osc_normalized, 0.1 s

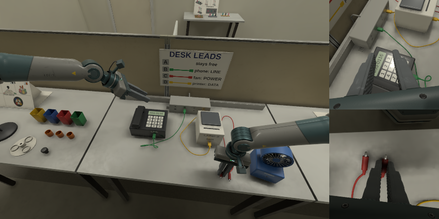R 424 -230 14, -9 2 -100, 19 98 0, 11. L 652 160 254, 33 -63 -71, -88 -47 0, 35. Base. Camera 133 9 720, 69 8 -72, 11 -99 0

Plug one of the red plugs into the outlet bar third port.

[0.005, 0.000, 0.066, 0.000, 0.000, 0.000, 1.00, 0.000, 0.000, 0.000, 0.000, 0.000, 0.000, 0.46, 0.000, 0.000, 0.000]
